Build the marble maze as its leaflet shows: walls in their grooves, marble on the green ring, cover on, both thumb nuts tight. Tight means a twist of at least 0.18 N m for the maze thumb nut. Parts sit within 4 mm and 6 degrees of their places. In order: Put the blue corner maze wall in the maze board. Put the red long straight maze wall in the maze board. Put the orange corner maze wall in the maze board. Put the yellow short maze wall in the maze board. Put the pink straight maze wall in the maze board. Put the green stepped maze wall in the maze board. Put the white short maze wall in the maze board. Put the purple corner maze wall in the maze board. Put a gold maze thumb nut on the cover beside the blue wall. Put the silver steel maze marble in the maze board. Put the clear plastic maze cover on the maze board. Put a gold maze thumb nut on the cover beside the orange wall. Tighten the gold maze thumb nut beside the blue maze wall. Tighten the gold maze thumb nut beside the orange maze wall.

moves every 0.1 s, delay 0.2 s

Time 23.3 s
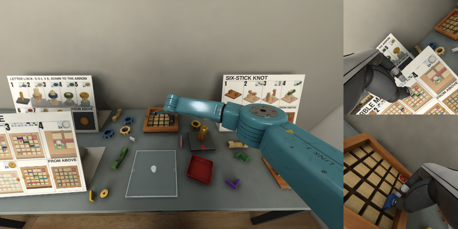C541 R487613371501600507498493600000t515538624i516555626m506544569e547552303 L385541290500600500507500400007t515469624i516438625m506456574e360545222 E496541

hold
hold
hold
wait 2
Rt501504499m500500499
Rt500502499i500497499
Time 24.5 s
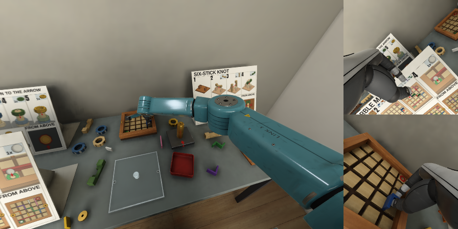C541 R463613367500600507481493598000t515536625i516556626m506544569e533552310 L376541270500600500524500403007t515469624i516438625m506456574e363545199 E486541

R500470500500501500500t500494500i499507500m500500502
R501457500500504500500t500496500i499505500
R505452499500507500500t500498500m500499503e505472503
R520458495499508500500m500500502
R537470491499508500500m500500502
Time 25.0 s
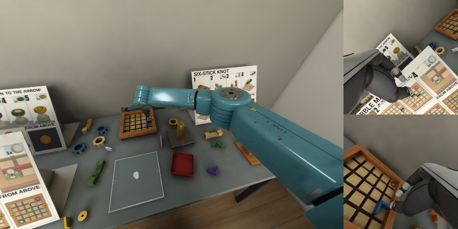C541 R463600367500600508485492599007t515531625i515562626m506544571e535547311 L376541270500600500524500403007t515469624i516438625m506456574e363545199 E486541

R549485489499508500500
R553495488499508500500m500500501e549494504
R554501486499508500500e549496501
R555501486498508499500e549498497
R556501487498508499500e548499494
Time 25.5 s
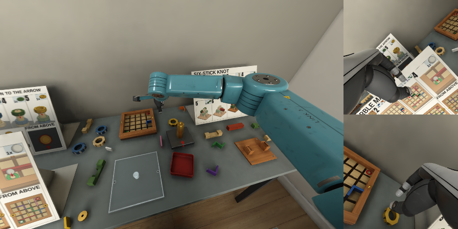C541 R484589362500600507500493600007t515531625i515562626m506544574e553539315 L376541270500600500524500403007t515469624i516438625m506456574e363545199 E486541

R556501487499508500500e548499490
R555502486499509500500e547500487
R555501486498509499500e544500485
R556501486498508499500e545500481
R555501487499508500500e543500478
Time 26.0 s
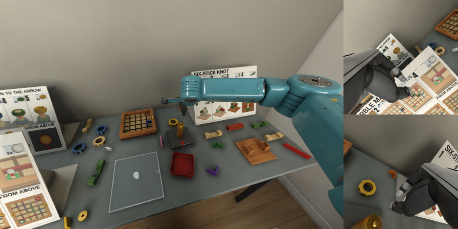C541 R513589355501600506515494599007t515531625i515562626m506544574e579538311 L376542270500600500524500403007t515469624i516438625m506456574e363545200 E486541

R555501487499508500500e544500474
R555501486499508500500e541501471
R555501487499508500500e539501468
R555500487499508500500e538501464
R555500486499508500500e534501462
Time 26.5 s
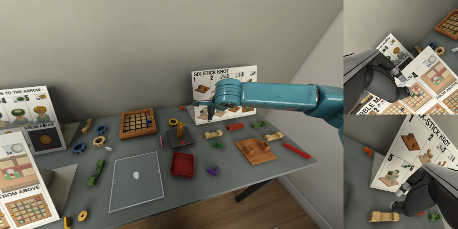C541 R540589348501600505527495596007t515531625i515562626m506544574e602538298 L376541270500600500524500403007t515469624i516438625m506456574e363545199 E486541

R554500486499508499500
R554501487499508499500
R554500487499508500500
R555500487499508500500
R554500486499508500500
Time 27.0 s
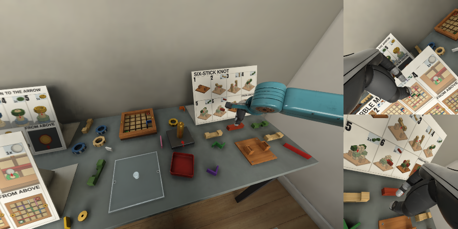C541 R572589340502600503542496591007t515531625i515562626m506544574e620539277 L376541270500600500524500403007t515469624i516438625m506456574e363545199 E486541

R554500487499508500500
R555500487499508500500
R555500487500509500500
R554500486500508500500e505504464
R554500486500508501500
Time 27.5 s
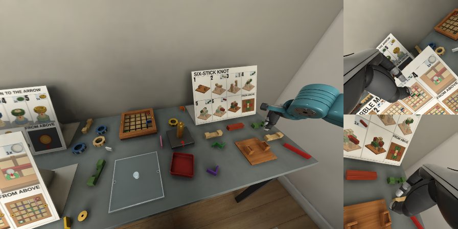C541 R601589333502600501555498584007t515531625i515562626m506544574e629539254 L376541270500600500524500403007t515469624i516438625m506456574e363545199 E486541

R555500487499508501500
R555500487499508500500
R553503487500508500500
R546514488500508500500e499504486
R536527491500508500500
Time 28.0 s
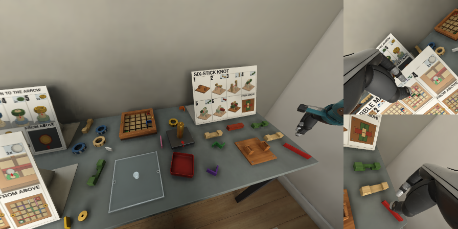C541 R629589326500600500567500574007t515531625i515562626m506544574e630540237 L376541270500600500524500403007t515469624i516438625m506456574e363545199 E486541

R521535496500507500500
R509536498500506499500
R501531499
R499523500500501500500
R500512500
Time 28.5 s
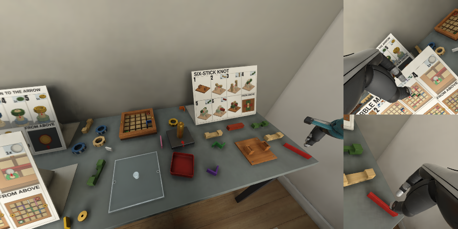C541 R643604323500600500575500566007t515531625i515562626m506544574e630541234 L376541270500600500524500403007t515469624i516438625m506456574e363544199 E486541

R500504500
hold
hold
R500506501
R501512501
R501515501
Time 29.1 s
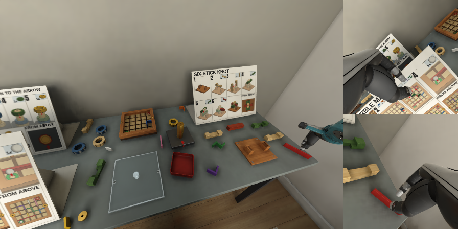C541 R642609323500600500576500565007t515531625i515562626m506544574e630541236 L376541270500600500524500403007t515469624i516438625m506456574e363544199 E486541

R501515500
R500513500
R500511500
R500507500
hold
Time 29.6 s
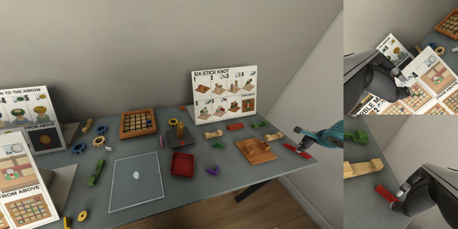C541 R643615323500600500576500565007t515531625i515562626m506544574e630541238 L376541270500600500524500403007t515469624i516438625m506456574e363544199 E486541

hold
hold
Rt500506500i501492500
hold
Rt500506500i501491499
Rt500506500i501493499
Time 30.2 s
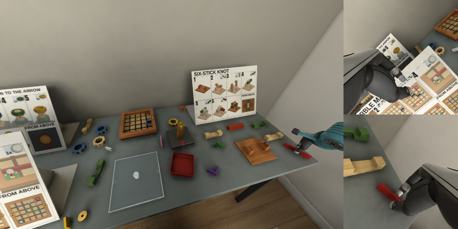C541 R643617323500600500576500565003t515533625i515559627m506544574e630541239 L376541270500600500524500403007t515469624i516438625m506456574e363544199 E486541

Rt500501499i500497499
Rt501504498i501494498m500500499
R500493500m500500497e500503495
R500479500t501506498i501494498
R494467502500498500500i501495499m500500497
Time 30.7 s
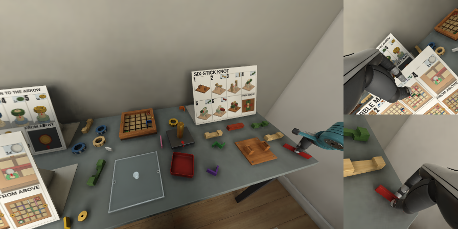C541 R643617323500600500576500565000t515536624i516553626m506544573e630541239 L376541270500600500524500403007t515469624i516438625m506456574e363544199 E486541

R483461506500495500500
R470467512500492500500t500505499m500500498
R458480517500491500500
R451491520500491500500
R448494520500492500500
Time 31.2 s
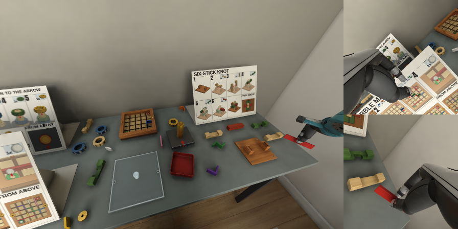C541 R634601327500600500570500571000t515536624i517553626m506544569e630541237 L376541270500600500524500403007t515469624i516438625m506456574e363544199 E486541

R448495520500492500500
R448495521500491500500
R449495521500491500500
R449495520500491501500
R454496518500492501500
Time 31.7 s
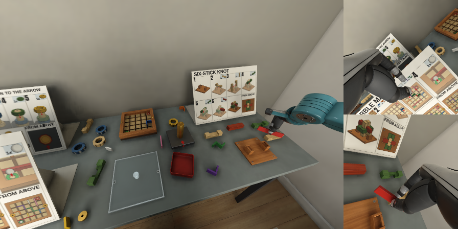C541 R606598337501600500558499582000t515536624i517553626m506544569e629540252 L376541270500600500524500403007t515469624i516438625m506456574e363544199 E486541

R459496516500493500500
R466497513500495500500
R474497510e491496523
R484498507500499500500
R493498503t502506499m500500499
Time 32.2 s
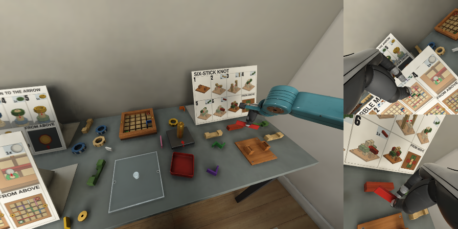C541 R586596345500600500548500588000t515536624i517553626m506544569e624540269 L376541270500600500524500403007t515469624i516438625m506456574e363544199 E486541

hold
R500500500
hold
hold
hold
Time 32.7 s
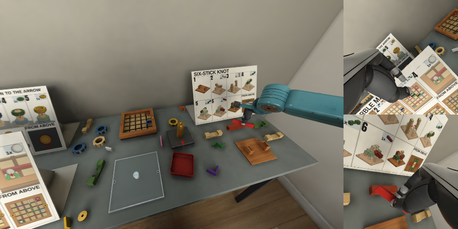C541 R582595347500600500547500588000t515536625i517553626m506544568e622539273 L376541270500600500524500403007t515469624i516438625m506456574e363545199 E486541

B500500503
B499500511
B499500522
B499500534
B498500545
B498501554
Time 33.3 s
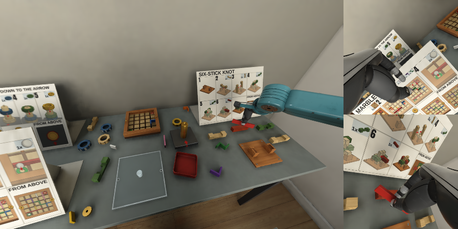C541 R582595347500600500547500588000t516536625i517553626m506544568e623539272 L376541270500600500524500403007t515469624i516438625m506456574e363545201 E486541

B497501562
B497501568
B497501572
B497501575
B497500576
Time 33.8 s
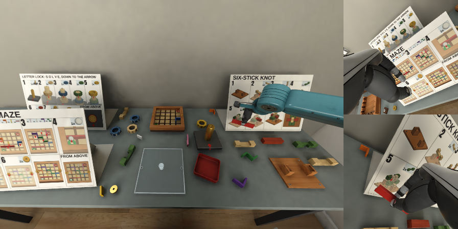C541 R582595347500600500547500588000t516536625i517553626m506544568e624539270 L376541270500600500524500403007t515469624i516438625m506456574e363545203 E486541

B497500575
B497501571
B497501566
B498501560
B498500552
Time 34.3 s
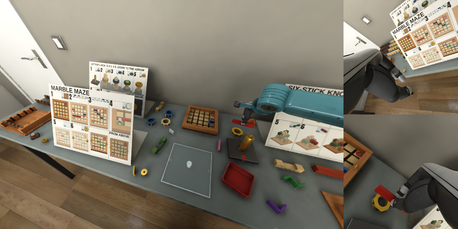C541 R582595347500600500547500588000t516536625i517553626m506544568e624539270 L376541270500600500524500403007t515469624i516438625m506456574e363545203 E486541

B498500542
B499500532
B500501520
B500500508
hold
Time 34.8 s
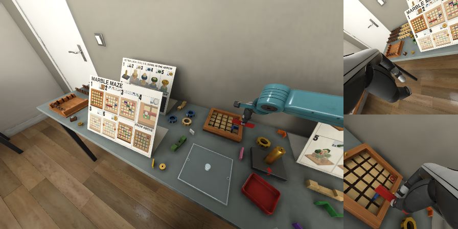C541 R582595347500600500547500588000t516536625i517553626m506544568e623539272 L376541270500600500524500403007t515469624i516438625m506456574e363545201 E486541

hold
hold
hold
hold
hold
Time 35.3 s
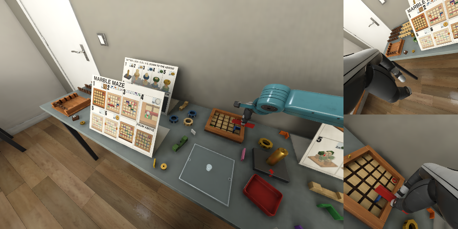C541 R582595347500600500547500588000t516536625i517553626m506544568e622539273 L376541270500600500524500403007t515469624i516438625m506456574e363545199 E486541

R489503506
R477507512
R467510518
R464512520
R466513519
R472515515
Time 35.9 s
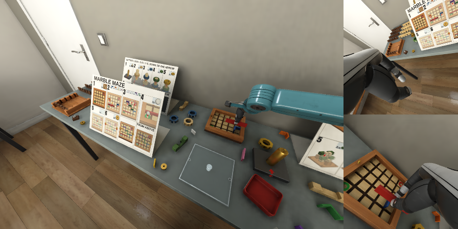C541 R576597350500600500547500588000t516536625i517553626m506544568e617539282 L376541270500600500524500403007t515469624i516438625m506456574e363545199 E486541

R483517509
R492517504
R497510502
hold
R500500500
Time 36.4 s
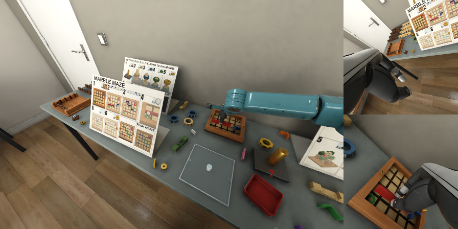C541 R561606358500600500547500588000t516536625i517553626m506544568e607542293 L376541270500600500524500403007t515469624i516438625m506456574e363545199 E486541

hold
hold
R501500500502503499500
R501500500504506497500
R501501500504505498500
R500502500
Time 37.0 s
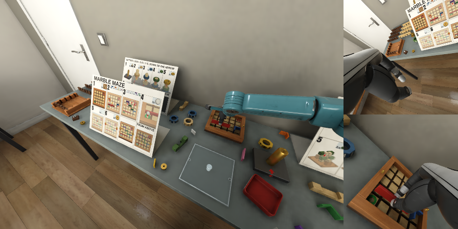C541 R562607358501600502550498587000t516536625i517553626m506544568e607542293 L376541270500600500524500403007t515469624i516438625m506456574e363545199 E486541

R501503500e498497502
R500505500e498498502
R500505501
R500507500
R500506500
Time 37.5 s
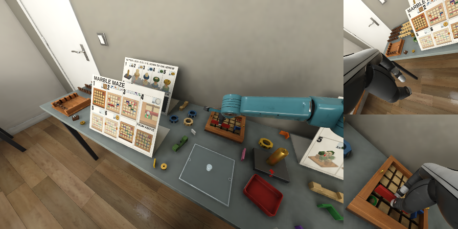C541 R562608358503600505552495585000t516536625i517553626m506544568e606542294 L376541270500600500524500403007t515469624i516438625m506456574e363544199 E486541

R499505500
R499505500
R500505500
R500504500
R500503500
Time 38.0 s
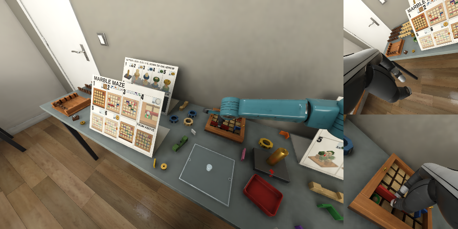C541 R562611359503600505552495585000t516536625i517553626m506544568e605543295 L376541270500600500524500403007t515469624i516438625m506456574e363544199 E486541

R500502500
R500502500
hold
hold
hold
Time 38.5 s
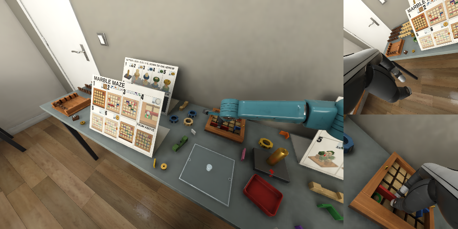C541 R562613359503600505552495585000t516536625i517553626m506544568e605544295 L376541270500600500524500403007t515469624i516438625m506456574e363544199 E486541

Rt500503499i500498499
Rt500501500i500501500
Rt500499500
Rt500499500i500503501
Rt500498500i499505501
R500498500t500498499i499505500
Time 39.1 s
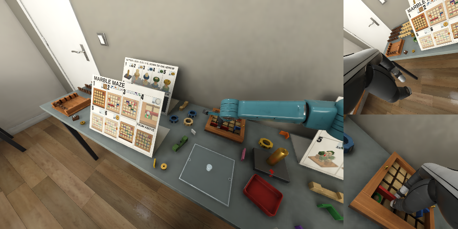C541 R562613359503600505552495585000t515535625i517553626m506544568e605544295 L376541270500600500524500403007t515469624i516438625m506456574e363544199 E486541

R502487500t500494499i498513500m500500502
R507477499t500496499i498512500m500500504
R522477498499500499500t500499500i499509500m500500505
R538483497498500498500i500501499m500500502
R547492495497499498500i500498499m500500502
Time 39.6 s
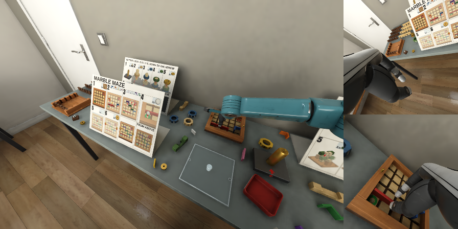C541 R563608358503600505552495585008t515530624i515562627m506544570e607542294 L376541270500600500524500403007t515469624i516438625m506456574e363544199 E486541

R551497494497499498500
R552499495497500498500
R552500495498500497500m500500501
R552501495498499497500
R552501495498499498500
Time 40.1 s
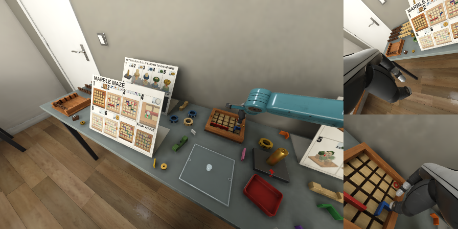C541 R587603356506600500552497586007t515531625i515563626m506544574e618541280 L376541270500600500524500403007t515469624i516438625m506456574e363545199 E486541

R552500495497500498500
R552500495498500498500
R552500495498500498500
R552500495498499498500
R551500495498499497500
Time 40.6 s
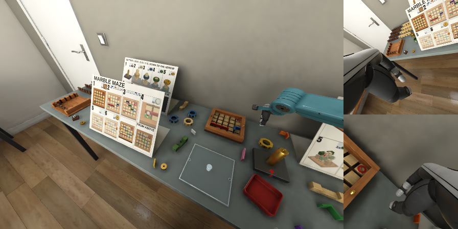C541 R614603353510599496551499586007t515531625i515563626m506544574e625541267 L376541270500600500524500403007t515469624i516438625m506456574e363545199 E486541

R548500495498500497500
R542502495498500498500
R535506496
R523512498499500499500
R511515499
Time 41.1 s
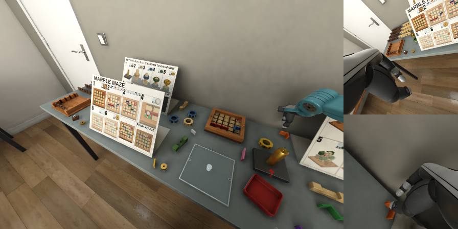C541 R640604350514599492550500587007t515531625i515563626m506544574e627540261 L376541270500600500524500403007t515469624i516438625m506456574e363545199 E486541

R503510500
hold
hold
R500506500
R500513501
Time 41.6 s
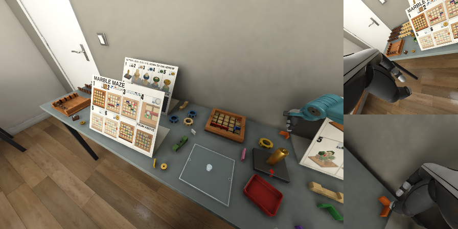C541 R647609350515598491550501587007t515531625i515563626m506544574e627541262 L376541270500600500524500403007t515469624i516438625m506456574e363544199 E486541

R500515501
R500515500
R499513500
R499511500
R500507500
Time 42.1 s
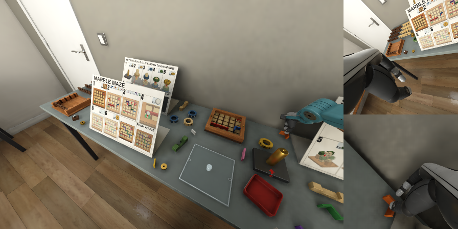C541 R647614350515598491550501587007t515531625i515563626m506544574e626542264 L376541270500600500524500403007t515469624i516438625m506456574e363544199 E486541

hold
hold
hold
Rt500506500i501494500
hold
Rt500506500i501494500
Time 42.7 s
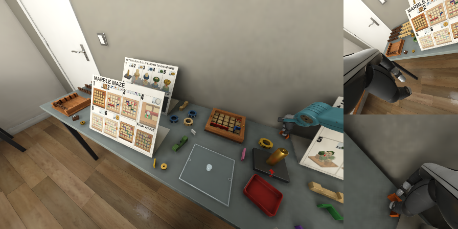C541 R647617350515599491550501587007t515531625i515563626m506544574e626542265 L376541270500600500524500403007t515469624i516438625m506456574e363544199 E486541

Rt500506500i501494500
Rt500505500i501494500
Rt500502499i500496499
Rt500504498i500495498m500500498
Ri500495498m500500497
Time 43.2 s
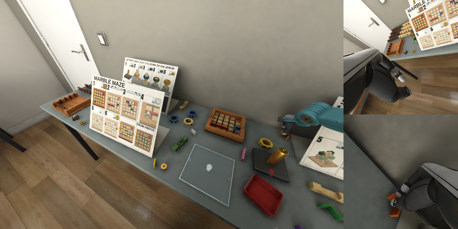C541 R647617350515599491550501587000t515538625i516556627m506544574e626542265 L376541270500600500524500403007t515469624i516438625m506456574e363544199 E486541

Rt501506498i500499498m500500497
Rm500500497
R500492500
R500478500
R493466502i501496499m500500498
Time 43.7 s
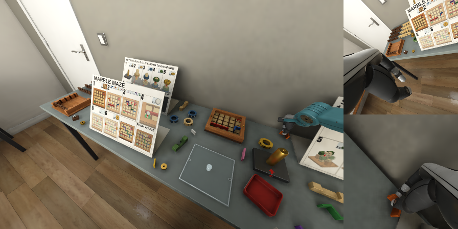C541 R647617350515598491550501587000t515538624i516555625m506544570e626542265 L376541270500600500524500403007t515469624i516438625m506456574e363544199 E486541

R480462506
R466470511
R454485515500499500500
R447496517
R445500517
